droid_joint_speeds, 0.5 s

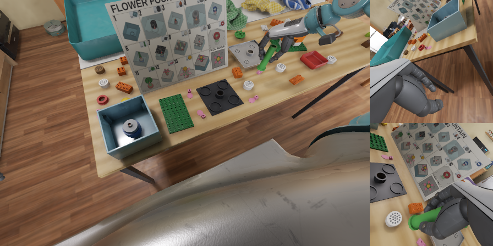R joints 52 98 -54 101 113 -44 -33, 439 -489 128, 0 -1 -100, 88 47 0, 16, tips 16 30 124, 23 61 125, 6 60 125. L joints 44 102 -58 112 126 -39 -59, 381 420 82, 0 0 -100, -64 77 0, 10, tips 15 -29 124, 15 -64 126, 7 -43 74. Torso joints 255. Base. Camera 147 -26 489, 42 -19 -89, -41 -91 0

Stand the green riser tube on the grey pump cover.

[0.05, -0.27, 0.16, 0.26, -0.10, -0.31, -0.18, 0.99, 0.000, 0.000, 0.000, 0.000, 0.000, 0.000, 0.000, 0.000, 0.000, 0.00, 0.00, 0.00, 0.00, 0.00, 0.00, 0.00, 0.89, 0.000, 0.000, 0.000, 0.000, 0.000, 0.000, 0.000, 0.000, 0.000, 0.000, 0.000, 0.000, 0.000]
